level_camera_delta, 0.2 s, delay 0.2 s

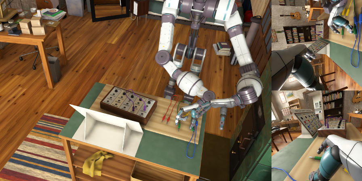R 375 1207 1057, -24 74 -63, -96 -10 25, 49, tips 21 10 153, 22 105 155, 9 54 92. L 455 984 895, -50 53 -69, 81 0 -59, 119, tips 21 14 152, 30 -130 154, 6 -130 154. Base. Camera 2044, 3 66 75, 100 -4 0

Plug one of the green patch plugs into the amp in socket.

R496494506499500496481t503513480i502487480m500500500 L500500500t500500500i500500500m500500500 B500500500
